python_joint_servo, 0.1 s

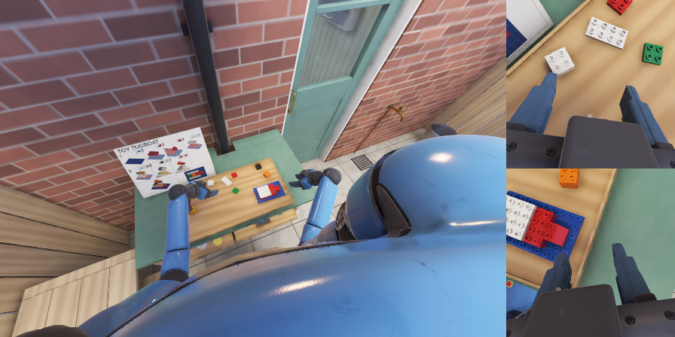R joints 46 -6 107 34 -90 -71, 412 -385 122, 51 27 -82, 46 -89 0, 50. L joints -9 6 87 27 -68 -50, 546 43 92, 34 -48 -81, -82 -58 0, 76. Torso joints 845. Base. Camera 95 -26 898, 51 -20 -84, -37 -93 0
right.servo_j([0.811, -0.109, 1.859, 0.589, -1.563, -1.242])
right.gripper.move(0.050)
left.servo_j([-0.164, 0.109, 1.514, 0.471, -1.188, -0.872])
left.gripper.move(0.076)
torso.move(0.845)
base.move(0.000, 0.000, 0.000)

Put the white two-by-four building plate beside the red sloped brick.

right.servo_j([0.839, -0.078, 1.835, 0.593, -1.604, -1.301])
left.servo_j([-0.227, 0.219, 1.347, 0.508, -1.146, -0.936])
